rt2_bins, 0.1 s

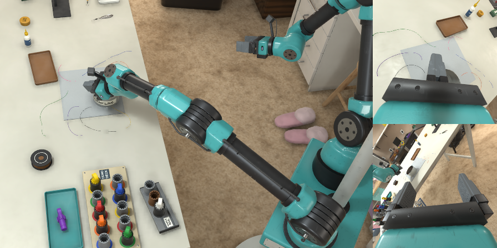R 533 -352 198, 95 13 -29, -1 -90 -44, 94. L 943 91 115, 86 8 -50, 18 -97 14, 0. Camera 96 1201 1675, 23 -58 -78, -87 -48 9

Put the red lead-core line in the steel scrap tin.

0 128 128 128 128 128 128 0 128 125 124 138 129 122 255
